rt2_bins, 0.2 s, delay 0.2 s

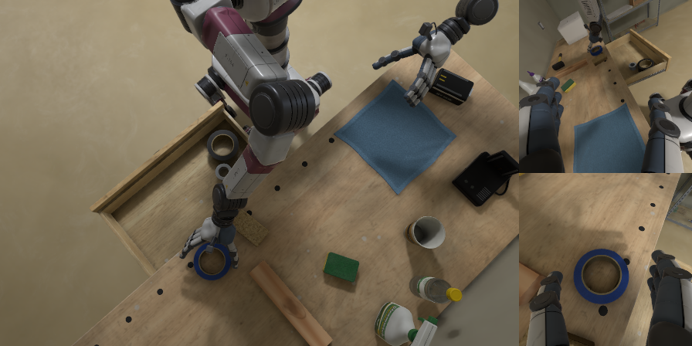R 469 -618 234, 29 -65 -70, -85 -51 13, 126, tips 0 -76 145, 23 74 146, 0 74 146, -23 74 147. L 462 48 435, -5 -89 -46, -87 26 -42, 126, tips 0 76 145, 23 -74 147, 0 -74 147, -23 -74 147. Camera 554 -487 1306, -16 13 -98, 66 75 -1

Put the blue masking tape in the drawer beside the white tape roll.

0 131 125 115 127 128 126 26 128 138 128 128 119 128 128 118 128 128 118 128 128 128 128 128 128 128 0 128 128 128 128 128 128 128 128 128 128 128 128
